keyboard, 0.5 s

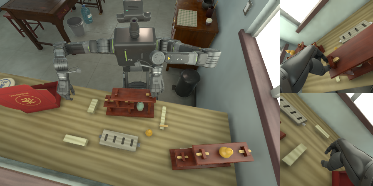R -455 780 440, 0 100 0, -6 0 -100, 13, tips 15 27 124, 15 66 125, 6 44 74, -10 40 66, -21 39 60. L 78 694 405, 7 100 -1, 4 0 100, 0, tips 15 -36 124, 16 -57 126, 7 -45 63, -10 -43 56, -22 -42 51. Base. Camera 947, -1 86 51, 100 1 0

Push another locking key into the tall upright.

L> d1 x1
